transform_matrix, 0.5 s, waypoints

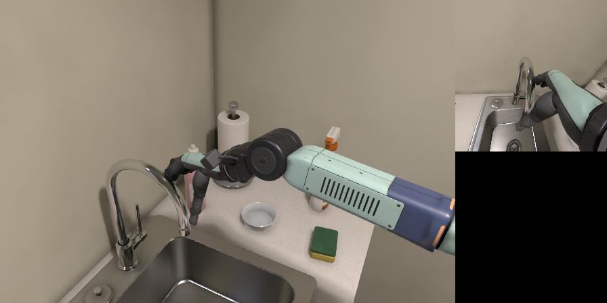R 18 666 1213, -31 38 -87, 43 87 23, 96, tips 15 -12 123, 21 104 125, 4 106 125, -13 107 122, -28 104 102. Camera -427 319 1695, 73 39 -56, 47 -88 0
matrix: -0.847 0.430 -0.314 0.018 0.301 0.873 0.383 0.666 0.439 0.230 -0.869 1.213; gripper: 0.096; thumb: 0.015 -0.012 0.123; index: 0.021 0.104 0.125; middle: 0.004 0.106 0.125; ring: -0.013 0.107 0.122; little: -0.028 0.104 0.102

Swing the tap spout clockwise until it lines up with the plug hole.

matrix: -0.847 0.428 -0.313 0.012 0.300 0.874 0.382 0.665 0.438 0.230 -0.869 1.213; index: 0.021 0.106 0.124
